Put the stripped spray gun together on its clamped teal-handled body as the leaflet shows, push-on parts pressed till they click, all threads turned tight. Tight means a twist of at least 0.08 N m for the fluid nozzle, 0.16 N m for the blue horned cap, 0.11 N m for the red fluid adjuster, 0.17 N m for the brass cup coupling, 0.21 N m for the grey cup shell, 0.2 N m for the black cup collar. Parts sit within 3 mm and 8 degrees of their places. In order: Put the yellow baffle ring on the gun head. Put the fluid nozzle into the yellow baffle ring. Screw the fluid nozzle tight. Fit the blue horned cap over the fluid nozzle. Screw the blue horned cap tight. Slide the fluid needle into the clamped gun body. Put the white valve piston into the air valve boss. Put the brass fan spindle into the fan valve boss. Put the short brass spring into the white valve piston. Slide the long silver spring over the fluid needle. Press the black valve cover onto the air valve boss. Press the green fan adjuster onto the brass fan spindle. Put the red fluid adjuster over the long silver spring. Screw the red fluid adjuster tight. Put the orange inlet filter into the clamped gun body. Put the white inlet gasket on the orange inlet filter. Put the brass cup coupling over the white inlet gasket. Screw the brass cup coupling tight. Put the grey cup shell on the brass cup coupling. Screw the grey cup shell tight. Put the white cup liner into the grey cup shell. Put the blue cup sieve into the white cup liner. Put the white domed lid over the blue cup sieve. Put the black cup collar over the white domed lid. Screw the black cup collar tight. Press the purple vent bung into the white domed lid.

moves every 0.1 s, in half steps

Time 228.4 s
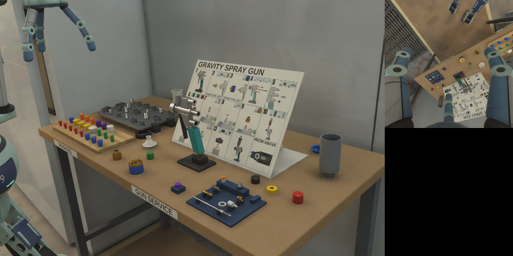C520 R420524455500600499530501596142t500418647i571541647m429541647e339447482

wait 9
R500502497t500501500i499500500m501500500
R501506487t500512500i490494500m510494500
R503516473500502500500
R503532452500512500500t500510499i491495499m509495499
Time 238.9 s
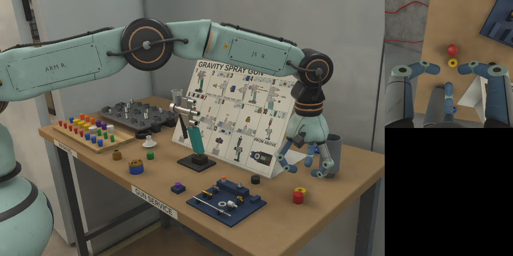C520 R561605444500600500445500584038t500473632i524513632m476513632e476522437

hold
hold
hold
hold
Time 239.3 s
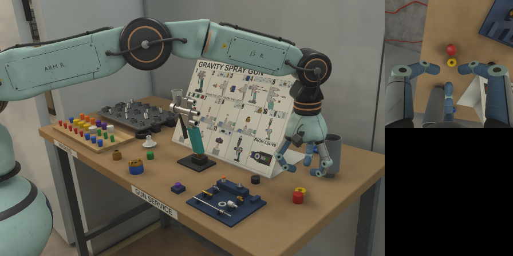C520 R560604444500600500446500584038t500473632i524513632m476513632e476522437

hold
R499508510500488500500
R498516517500476500500
R496522520500470500500
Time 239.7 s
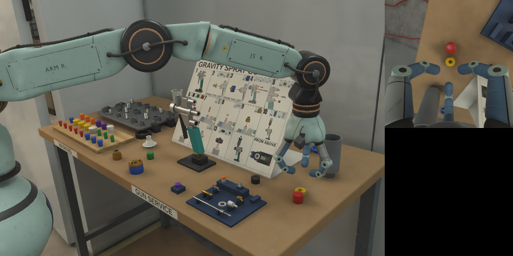C520 R560607447500600500436500577038t500473632i524513632m476513632e476523438

R493522520500468500500
R494520513500478500500
R499516504
R501510501
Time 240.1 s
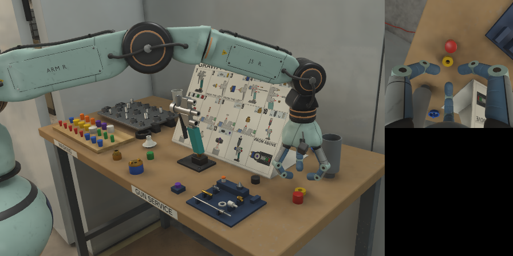C520 R559611449500600500427500568038t500473632i524513632m476513632e476524440

R500506500
hold
hold
hold
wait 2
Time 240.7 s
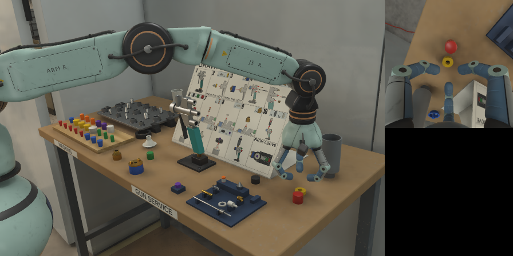C520 R559611449500600500427500568038t500473632i524513632m476513632e476525440

R501520493
R502540486
R502544489
R501536496t500506500i495497500m505497500
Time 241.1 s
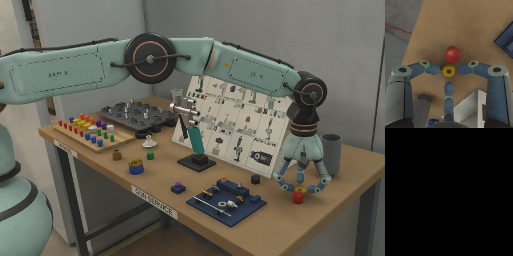C520 R559619447499600500427500568038t500473632i523513632m477513632e477529439

R501520501t500501500i499500500m501500500
Rt500503499i496498498m504498498
R500500500t500503500i496498500m504498500
hold
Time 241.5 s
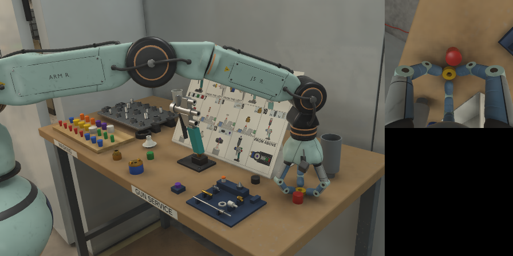C520 R559620447500600500427500568028t500478632i519511632m481511632e477531439

Ri497498501m503498501
Rt500503500i496498500m504498500
Rt500503500i496498500m504498500
Rt500504500
Rt500500499i498499498m502499498
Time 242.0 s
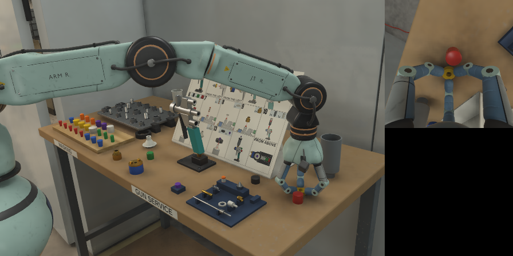C520 R559620447500600500427500568021t500481633i516509633m484509633e477531439

R500498500t500502498i496497497m504497497
R496486502t500503498i495497497m506497497
R489470504i495497498
R467454519t500504498i494497497m506497497
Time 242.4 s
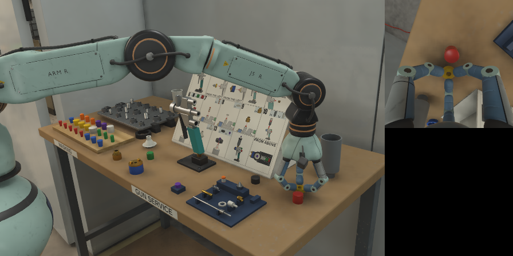C520 R558617448500600500427500568020t500481632i515509632m485508632e476526439

R445440535499498499500t500505497i493496496m507496496
R429428550
R426426560499498499500t500506497i492496495m508496495
R428424567493488496500i491495494m509495494
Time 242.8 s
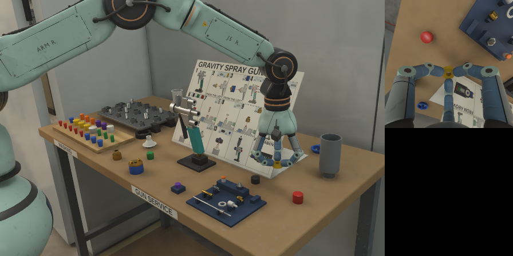C520 R544602458502600499426502567019t500481632i515509632m485508633e467500446

R429426571484478491500
R430428577478468486500t500507496i490494493m510494493
R431428578471458482500
R433432579466456484500t500508495i489494493m511494492
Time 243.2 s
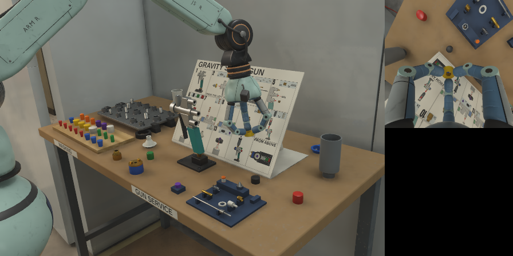C520 R529586473515598486413520546019t500481633i515509632m485508633e450480456

R430434582462456485500
R429438584460456488500
R430442585458458490500
R429448587454458492500
